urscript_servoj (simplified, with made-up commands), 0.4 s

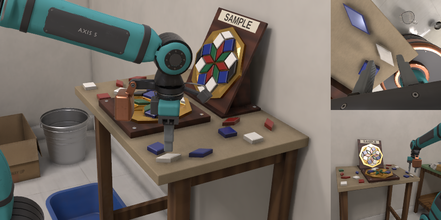R joints 16 -19 128 0 70 -164, 432 -107 53, 0 0 -100, -53 -85 0, 40. Camera -67 -995 579, 44 80 -40, 88 -48 1
servoj([0.2840, -0.3238, 2.2361, 0.0053, 1.2284, -2.8669])
rq_move(163)

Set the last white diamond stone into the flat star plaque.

servoj([0.2840, -0.3046, 2.2843, 0.0061, 1.1624, -2.8678])
rq_move(183)
